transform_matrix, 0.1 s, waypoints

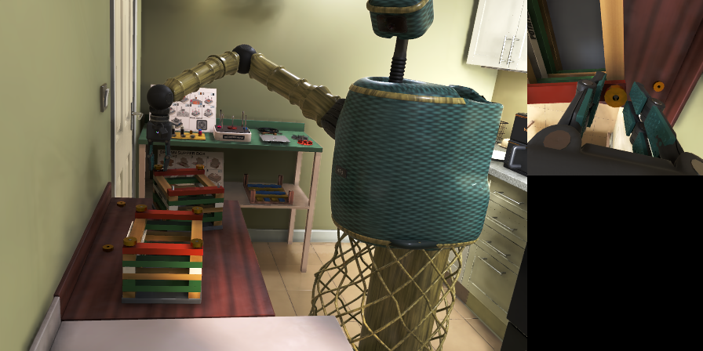R 680 -404 169, 0 0 -100, 95 -31 0, 37. Base. Camera 990 1165 626, -40 -87 -29, -92 39 9
matrix: 0.314 0.950 -0.001 0.680 0.950 -0.314 0.003 -0.404 0.002 -0.002 -1.000 0.169; gripper: 0.037
base: 0.000 0.000 0.000

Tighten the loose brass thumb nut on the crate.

matrix: -0.303 0.953 -0.001 0.680 0.953 0.303 0.004 -0.404 0.004 0.000 -1.000 0.168
